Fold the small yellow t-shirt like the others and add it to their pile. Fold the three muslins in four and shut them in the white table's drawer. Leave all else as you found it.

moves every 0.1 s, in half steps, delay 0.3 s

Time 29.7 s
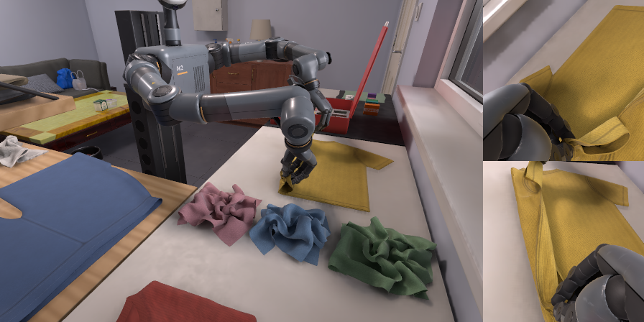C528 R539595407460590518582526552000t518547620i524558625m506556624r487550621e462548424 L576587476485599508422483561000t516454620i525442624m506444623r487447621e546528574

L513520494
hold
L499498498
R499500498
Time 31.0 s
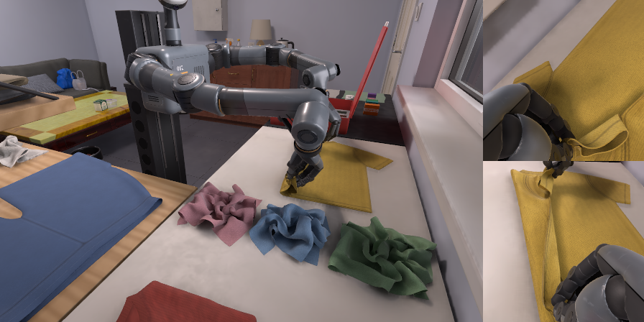C528 R541596406458589519582528550000t518547620i524558625m506556624r487550621e468546428 L583595474484598507422483561000t516454620i525442624m506444623r487447621e546533570

R505504501488526496500 L505506501
R504504500489526497500 L504506500
R504504500489526497500 L503506498
R506504499488526496500 L504506500
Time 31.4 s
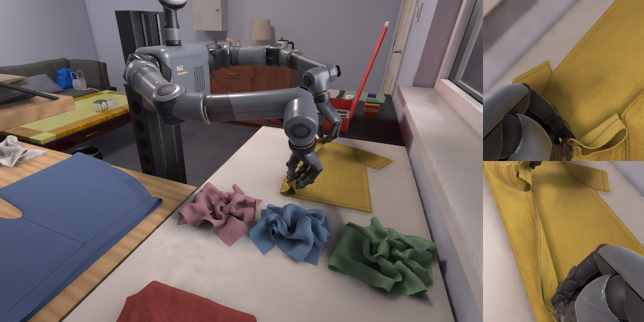C528 R542596406463591518590530531000t518547620i524558625m506556624r487550621e457549421 L584596474484598507422483561000t516454620i525442624m506444623r487447621e546533570

R506504499488528496500 L504508500
R504504500488528496500 L503506498
R504502500488526496500 L506506499
R503504498486526497500 L506506499
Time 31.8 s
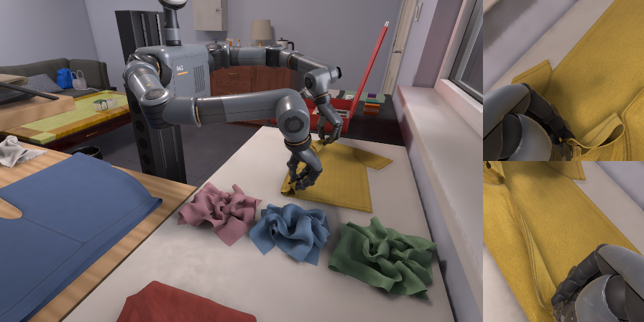C528 R544598405469594517595530508000t518547620i524558625m506556624r487550621e450551418 L585597473484598507422483561000t516454620i525442624m506444623r487447621e546534569

R506504499487526498500 L504506500
R507504500489526497500 L504504500
R504504500486526497500 L504504500
R504504500489522497500 L503504498
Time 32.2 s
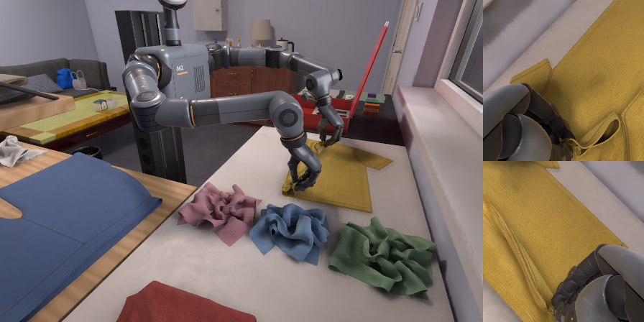C528 R545598405474596513595527486000t518547620i524558625m506555624r487550621e446552416 L586599473484598507422483561000t516454620i525442624m506444623r487447621e545535568

R503500501495512499500
hold
L500500500
hold
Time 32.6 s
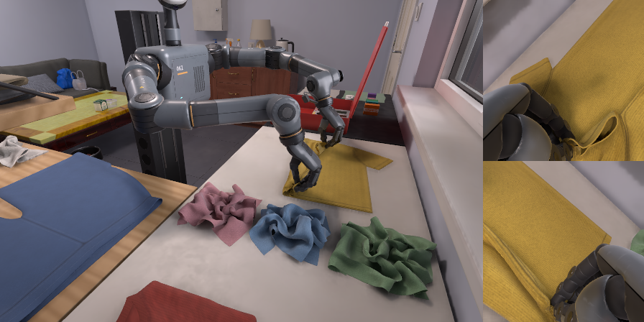C528 R546599405478597510592524469000t518547620i524557625m506555624r487550621e445553416 L586600473484598507422483561000t516454620i525442624m506444623r487447621e545536567

hold
hold
R499500498
hold
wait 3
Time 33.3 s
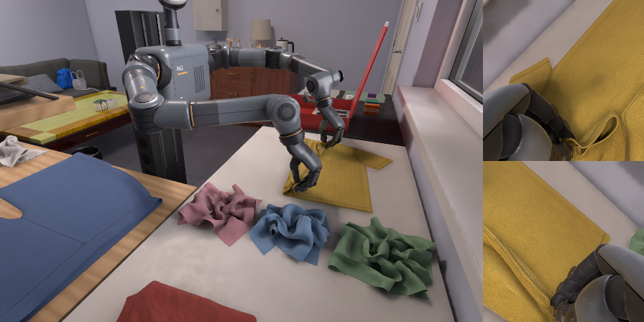C528 R546599404478597510592524469000t518547620i524557625m506555624r487550621e445553416 L586600473484598507422483561000t516454620i525442624m506444623r487447621e545536567

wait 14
R502500499t504523487i498478490 L502500499t505476487
R503500498t502515493i499484493m500494497r500503500 L503500498t503484493i499514495m500505498r500498500
R506500499t500498501i500495498m500501500r499508500 L503500498t501501501i500505499m500499500r500495500
R506500499t499488503i500501499m500503500r499508500 L504500500t500511503i500498500m500496501r499493500
R505500497t499482504i501506500m500508501r499508500 L506500499t500516503i500495500m500493501r499492500
R503500498t499486503i500504500m500504500r500503500 L505500497t501513503i500497500m500497501r500497500
R504500500t500489501i501507500m500506500r499507500 L503500498t500510501i501494500m500494500r499494500
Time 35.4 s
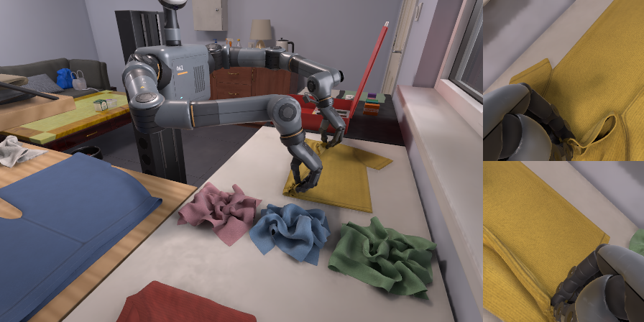C528 R547599404478597510592524469000t518546620i524558625m506557624r487555621e446553416 L587600472484598507422483561000t516456621i524442625m506443624r487444621e545536566

R508500498t500498500i500502500m500502500r500504500 L505500497t500503500i500498500m500498500r500497500
R515498493497500495500t500497500i500504500m500504500r500506500 L515498493500500496500t500503500i500496501m500496500r500495500
R524496490496500489500 L524496490497500490500t500501500i500498500r500498500
R529496490494500487500i500503500m500503500 L528496488496500489500t500502500i500498500r500498500
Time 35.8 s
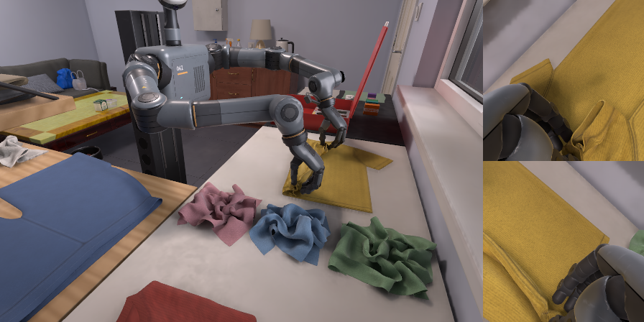C528 R548599404478597510592524469017t517529624i525563624m506563624r486562621e447553417 L588600472484598507422483561018t517471624i525437624m506437625r486437621e545537565

R529498487494500487500t500498500m500502500r500502500 L528496488495498491500m500499500
R529498487494500487500 L528496488495500491500i500498500m500499500r500498500
R528494488494500487500t500498500i500502500m500502500r500502500 L526492489496500489500t500502500i500498500m500498500r500498500
R523476491496506489500t500498500i500502500m500502500r500502500 L519478493498494492500t500502500i500497500m500497500r500497500
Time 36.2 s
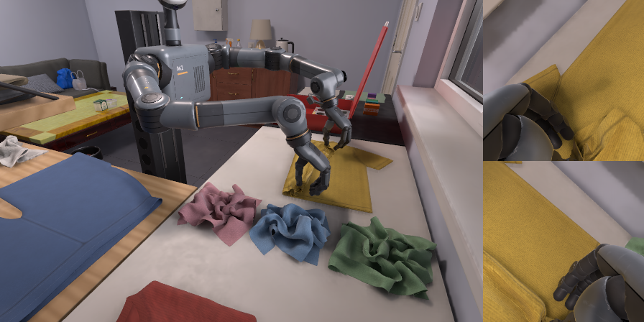C528 R554599401485599506593516468022t517527624i525566624m506567625r486567621e449554418 L594599469490599505421489561022t517473624i525434625m506434625r486434621e545537563

R515460493495512491500t500498500i500502500m500502500r500502500 L514460496497488495500t500502500
R510452494496516493500t500497500i500503500m500503500r500503500 L512452500499486494500t500503500i500497500m500497500r500497500
R512452493496516493500m500502500r500502500 L512452500500486496500
R512452493496514493500t500496500i500503500m500503500r500503500e508478498 L511454498498486497500t500504500i500497500m500497500r500497500
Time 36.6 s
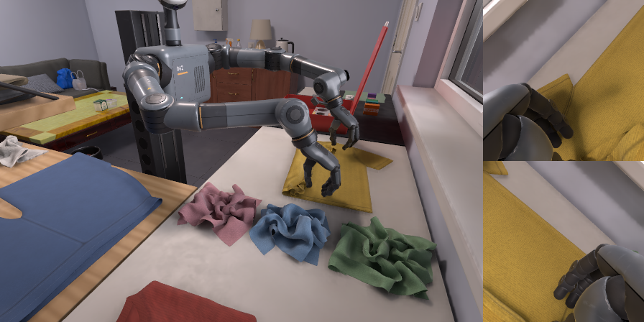C528 R560595399494600503593507465027t517525624i525568624m506569625r485569621e451553419 L599596467496600502419495559027t517475624i525431625m506431625r485431621e544535561

R513458494497514495500 L509458499498488497500
R507474496498508497500 L505472501501492497500
R503490501499502498500
L501500497500500500500
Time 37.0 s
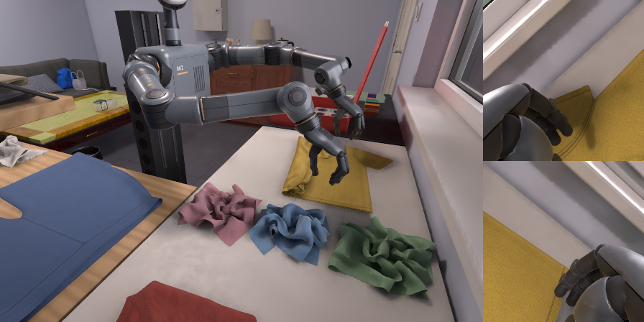C528 R562585397499600500589501454033t516522624i526572625m506572625r485572621e452549419 L602585467499600500413499550033t517478624i526428625m506428625r485428621e544529560

hold
L500500500
R498500501
B502500500
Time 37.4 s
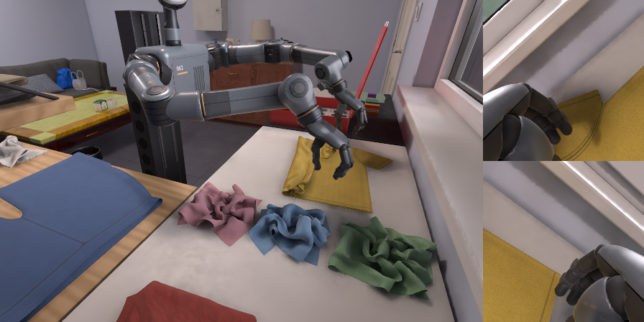C528 R563583396500600500588500452035t516521624i526572625m506573625r485573621e453549419 L602583467500600501412500548035t516479624i526427625m506427625r485427621e544529559

B506500500
B508500500
hold
B502500500
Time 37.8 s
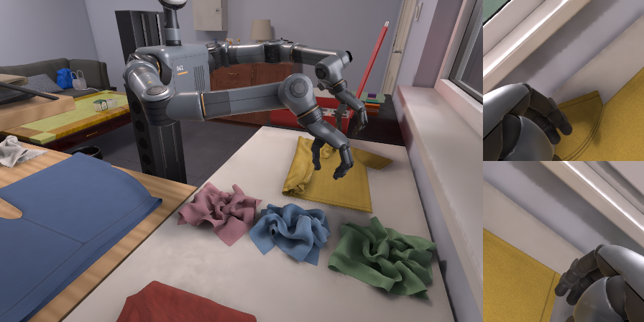C528 R564582396500600500588500452035t516521624i526572625m506573625r485573621e453549418 L603583466500600500412500548035t516479624i526427625m506427625r485427621e545529559

B501500500
B502500500
B504500500
B505500500
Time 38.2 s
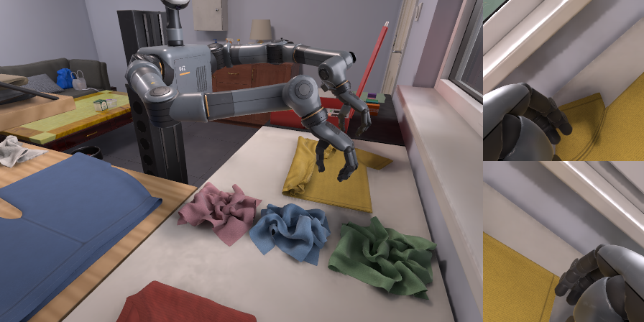C528 R565583395500600500588500452035t516521624i526572625m506573625r485573621e455549417 L604583466500600500412500548035t516479624i526427625m506427625r485427621e546529558

B506500500
B506500500
B507500500
B508500500
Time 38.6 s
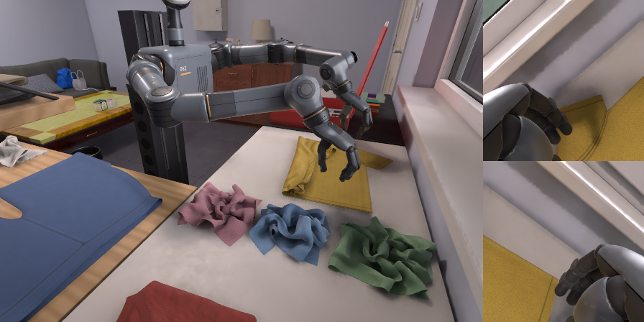C528 R567583394500600500588500452035t516521624i526572625m506573625r485573621e456549416 L606583465500600500412500548035t516479624i526427625m506427625r485427621e548529557

B509500500
B509500500
B509500500
B510500500
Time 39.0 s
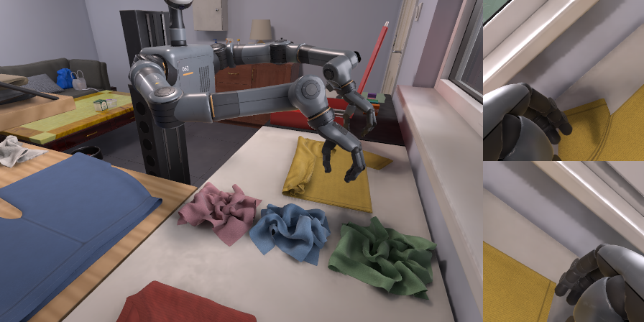C528 R570583393500600500588500452035t516521624i526572625m506573625r485573621e459549415 L609583463500600500412500548035t516479624i526427625m506427625r485427621e551529556

B510500500
B511500500
B511500500
B510500501
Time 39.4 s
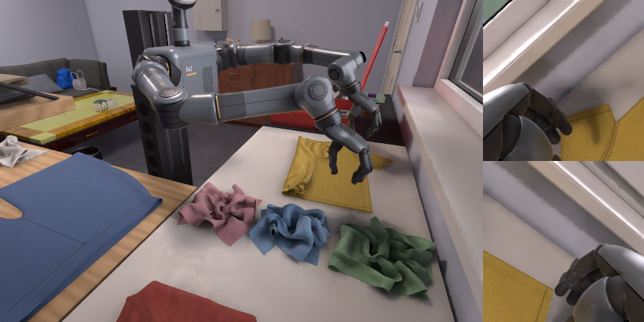C528 R574583391500600500588500452035t516521624i526572625m506573625r485573621e463549413 L613583461500600500412500548035t516479624i526427625m506427625r485427621e554529553

B510500501
B510500500
B510500500
B510500500
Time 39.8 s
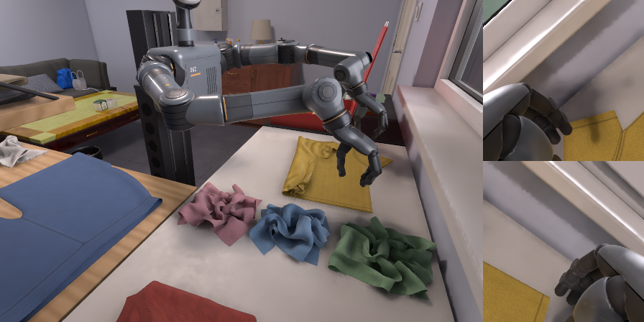C528 R578583388500600500588500452035t516521624i526572625m506573625r485573621e467549410 L617583459500600500412500548035t516479624i526427625m506427625r485427621e558529551

B509500500
B508500500
B508500500
B507500500
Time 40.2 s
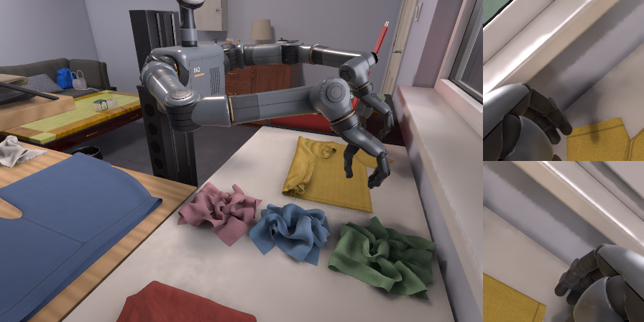C528 R582583386500600500588500452035t516521624i526572625m506573625r485573621e471549408 L621583457500600500412500548035t516479624i526427625m506427625r485427621e562529549

B506500500
B505500500
B504500500
B503500500
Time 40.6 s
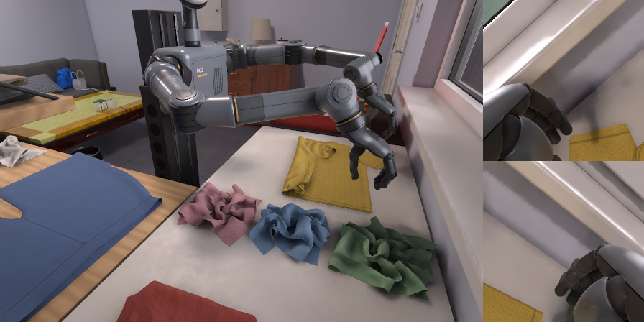C528 R584583385500600500588500452035t516521624i526572625m506573625r485573621e474549407 L624583455500600500412500548035t516479624i526427625m506427625r485427621e565529548

B503500500
hold
hold
B501500500
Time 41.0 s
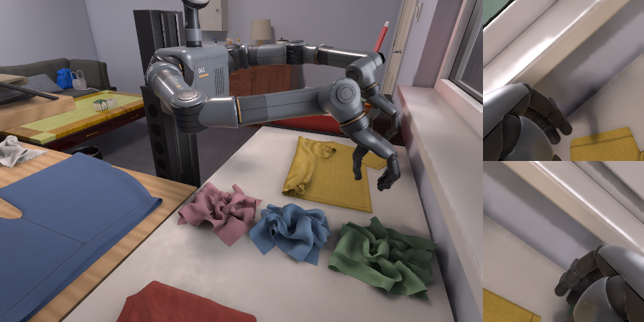C528 R586583384500600500588500452035t516521624i526572625m506573625r485573621e475549406 L625583454500600500412500548035t516479624i526427625m506427625r485427621e566529547

hold
B502500500
B504500500
B505500500
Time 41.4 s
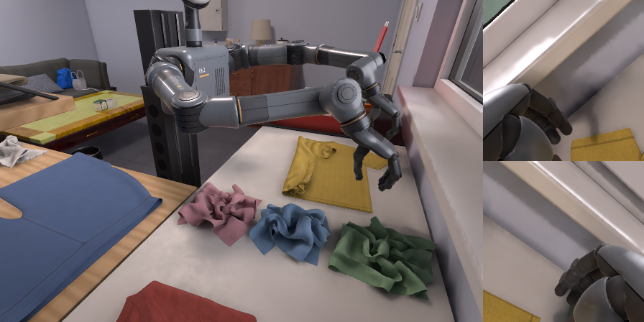C528 R586583384500600500588500452035t516521624i526572625m506573625r485573621e476549406 L625583454500600500412500548035t516479624i526427625m506427625r485427621e567529547

B505500500
B504500500
B504500500
B505500501
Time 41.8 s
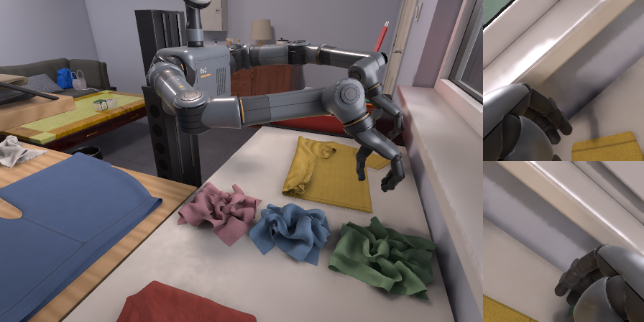C528 R588583383500600500588500452035t516521624i526572625m506573625r485573621e477549405 L627583453500600500412500548035t516479624i526427625m506427625r485427621e568529546

B505500501
B504500500
hold
B502500500
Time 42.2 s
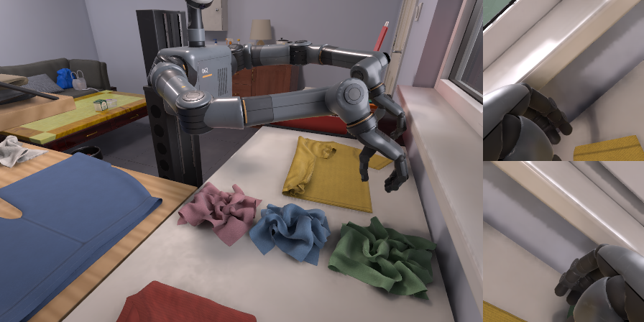C528 R590583382500600500588500452035t516521624i526572625m506573625r485573621e479549404 L629583453500600500412500548035t516479624i526427625m506427625r485427621e570529545

hold
hold
hold
Lm500498500
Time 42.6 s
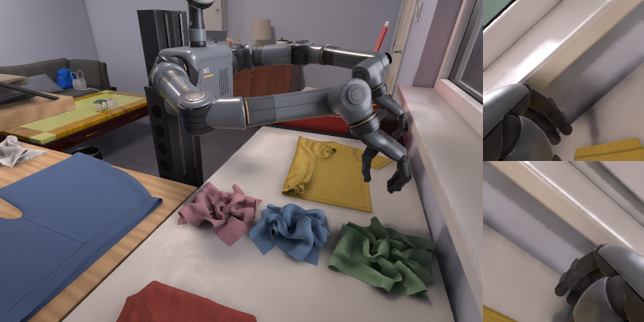C528 R590583382500600500588500452035t516521624i526572625m506573625r485573621e480549403 L629583452500600500412500547035t516479624i526427625m506429625r485427621e571529545

hold
Lm500497499
hold
hold
Lm500496501
hold
L500500500
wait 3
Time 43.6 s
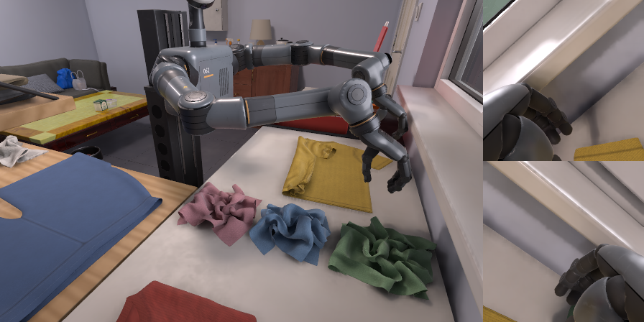C528 R590583382500600500588500452035t516521624i526572625m506573625r485573621e480549403 L629583452500600500412500547036t516479624i526427625m506427625r485427621e571529545

hold
hold
hold
hold
Lm500499500
hold
L500500500
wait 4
R499504503500488500500t500501500 L500504500500502500500m500500501
R496510505500474500500m500499500r500499500 L500510500500504500500t500499500i500501500m500499500r500501500
R496512505500470500500 L499512498500504500500m500501500
R496512505500470500500 L497510499500504500500
R494510506500470500500i500499500 L497510499500504500500m500502500
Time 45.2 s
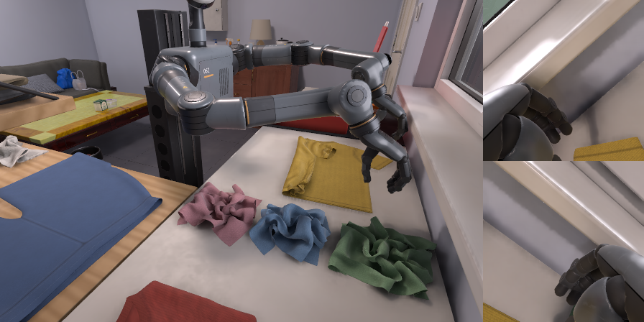C528 R590584382500600500592500461035t516521624i526572625m506573625r485573621e479549403 L629584452500600500413500549036t516479624i526428625m506426625r485427621e571529545

R494510506500470500500i500501500r500499500 L498510501498504501500t500499500m500501500
R496510505502472499500t500501500i500499500 L497512499498504501500m500501500
R496512505500472500500i500499500m500499500 L500510500500504500500i500501500
R496512505500470500500t501504500i500498500 L499510498500504500500
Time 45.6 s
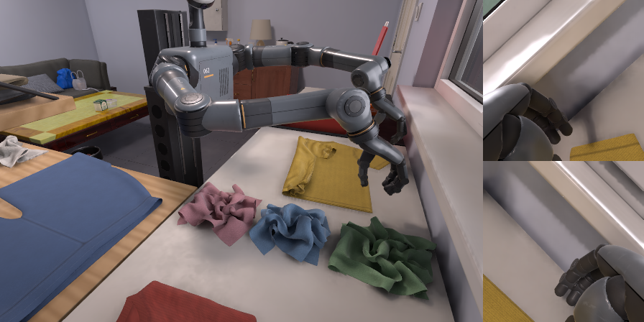C528 R589586384500600500599500483034t516521624i526572625m506572625r485572621e478550403 L629587452500600500414500551034t517479624i526428625m506428625r485428621e571531546

R494510506500470500500t500501500m500499500r500499500 L499510498500504500500t500499500m500501500r500501500
R494510506500470500500t500504500i500498500m500499500 L498512501500504500500
R496510505500470500500t500499500i500501500 L498510501500504500500
R496512505501472502500t500499500i500499500 L500510500500504500500
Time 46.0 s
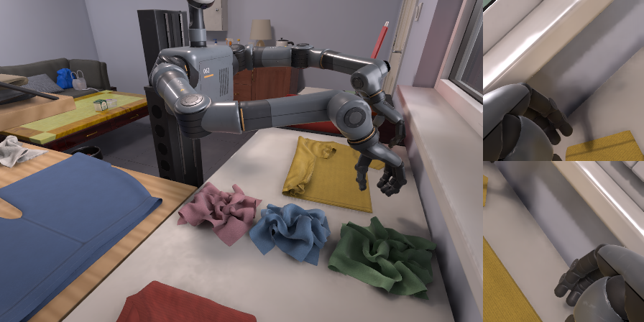C528 R588589385500600500600500506030t517524624i526571625m506571625r485571621e478551403 L629589452500600500416500554033t517478624i526429625m506428625r485428621e571532546

R496512505501472502500t500499500 L500510500500504500500
R496510505500470500500 L498510501500504500500
R496510505500472500500 L498510501500504500500
R498506504500484500500
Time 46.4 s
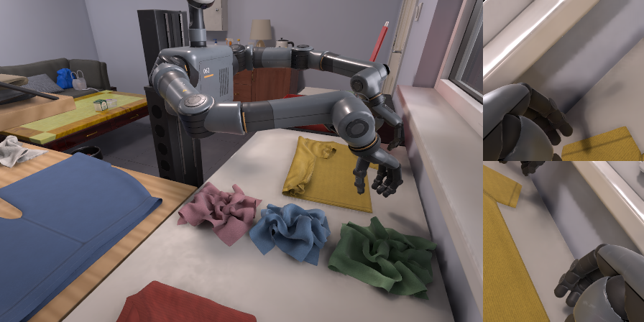C528 R587592386500600500596500528030t517524624i526570625m506570625r485570621e481551404 L628592452500600500418500557032t517477624i526429625m506429625r485429621e571534546

R498500501500494500500
hold
hold
R498516501 L500518500
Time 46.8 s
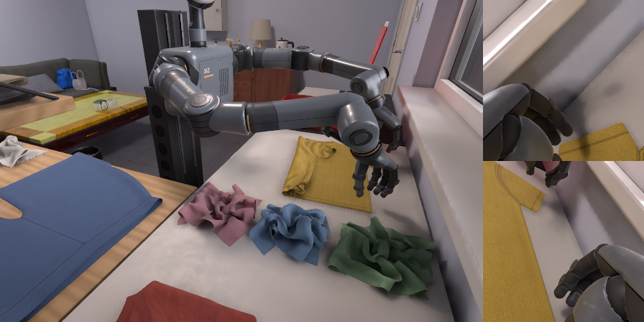C528 R587593387500600500591500541029t517524624i526569624m506570625r485570621e483551406 L628593452500600500419500558032t517477624i526429625m506429625r485429621e571534546

R497534502 L499538498
R497540502 L499546498
R497536502 L500540500
R498522504 L498524501
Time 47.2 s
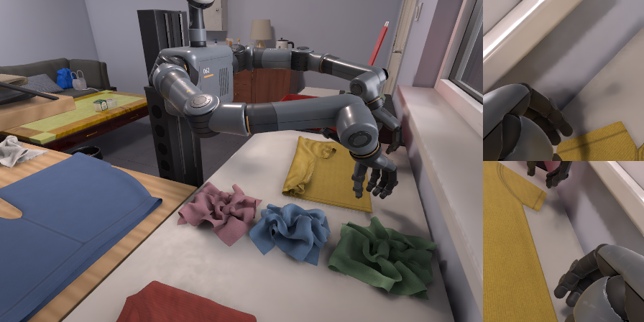C528 R586596387500600500591500541029t517524624i526569624m506570625r485570621e483553406 L628597452500600500419500558032t517477624i526429625m506429625r485429621e571536546

L500506500
hold
hold
hold
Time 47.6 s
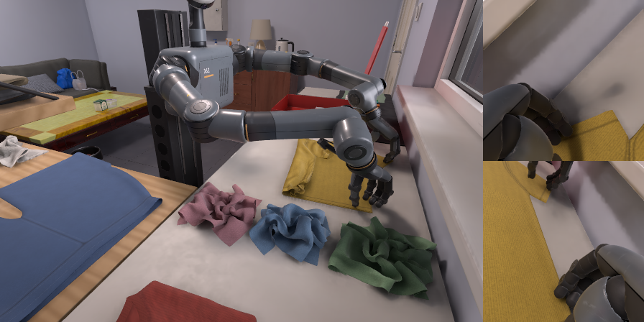C528 R586602387500600500591500541029t517524624i526569624m506570625r485570621e483555406 L628603452500600500419500558032t517477624i526429625m506429625r485429621e571539545

R499502498 L500502500
R500504500 L500504500
R500506500 L498506501
R500506500 L498508501
R498506501 L500508500
R498508501 L500510500
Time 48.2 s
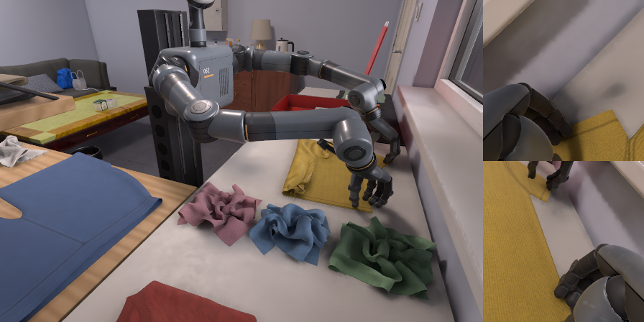C528 R586602387500600500591500541029t517524624i526569624m506570625r485570621e483555407 L628603452500600500419500558032t517477624i526429625m506429625r485429621e571539545

R500508500
hold
hold
hold
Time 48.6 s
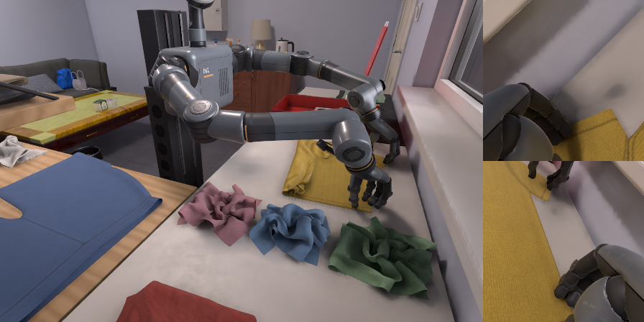C528 R586603387500600500591500541029t516524623i526569624m506570625r485570621e483556407 L628604452500600500419501558031t517477624i526429625m506429624r485429621e571539545

R500510500t501500500 L500510500m500501500
Ri500501500
hold
Rt501501500i500499500m500498500r500498500 Lt500498500i500502500m500502500r500502500
Rt501508498i500496499m500498499r501494500 L498510501t501492498i500504499r501506500
R499508498t502519495i499490498m500495498 L497510502t502483496i499509498m500504499
Rt503530490i499484496m500492498 L498510504t503473491i499515496m500507498r500505500
Rt504529488i499483495m500491498r500498500 L498510504t503471489i499516495m500509497
R500506500i499487496m500492498r500497500 L496508505t502479491i499513496m500508498r500503500
R499506498t502513494r500496500 Lt502486494m500506499r500504500
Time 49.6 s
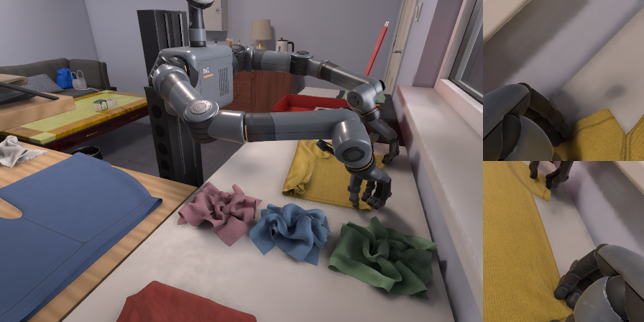C528 R586603387500600500591500541012t517536621i525563623m506566623r486565621e482556407 L628604452500600500419501558015t518466621i525436623m506433623r486434621e571539545

Rt502511496i499489497m500495499r500495500 L498508504t502489495r500504500
R499508498t502510497i499490497 L498510504t502491496i499511497m500503500r500504500
Rt501508497m500495499r500496500 L496510505t501493498i499510498r500503500
Rt501508497m500495499 Lt502490497i499511497m500503500
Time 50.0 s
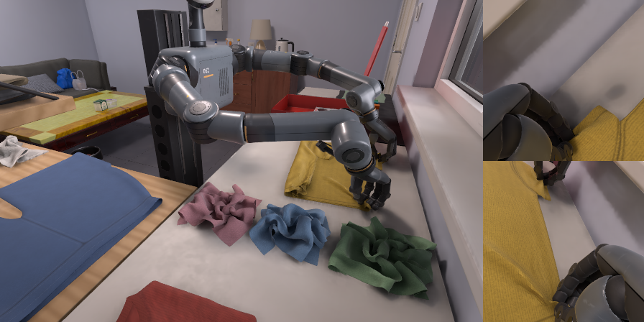C528 R586603387501600500591499541000t518546618i525559623m506560622r486561621e482556407 L627604452500600500419501558000t518454618i525440623m506441622r486439621e571539546

R499510498t501507498i499490497r500497500 L497512502t502489496i499511497m500504500r500502500
Rt502511496i499489496m500494498 L496512505t502487495i499513496m500505499r500503500
Rt503517492i499485494m500492497 L496512505
Rt503519490i499483493m500491496r500499500 L498512504t502484492i499516494m500506498r500503500
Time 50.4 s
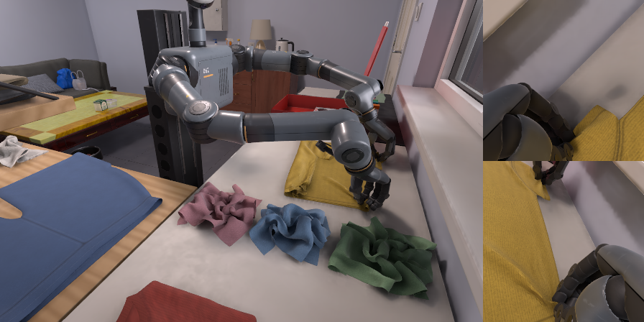C528 R586603387501600500591499541000t518546619i525559623m506560623r487557621e482556407 L626604453500600499419501558000t518454619i525441624m506442623r486442621e572539547

Rt503521489i499482493 L498512504t503481490i499517493m500507497
R496510498t503522488m500491496 L496512505t503479489i498519492m500508497
Ri498481492m500490496r500499500 L495512503t504477488i498520492r500501500
Rt504522488 L495512503t504477487
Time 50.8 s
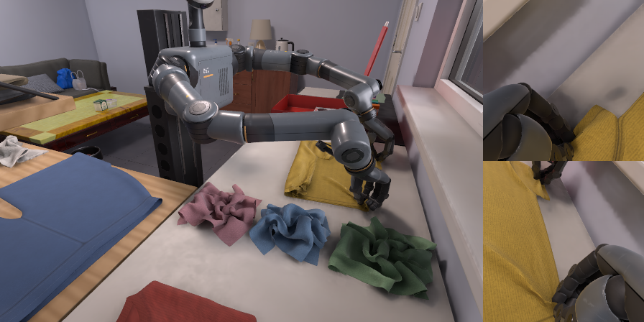C528 R586603387501600500591499541000t518546619i525558624m506559624r487555621e482556406 L626604453501600499419501558000t518454620i525441624m506443623r487445621e572538548

Rt504523488m500489496r500498500 Lt504476487i498521491m500509496r500501500
R499510498 Lr500501500
Ri498480491 Lr500501500
Rt504523487m500489495 L501510502i498521491r500501500
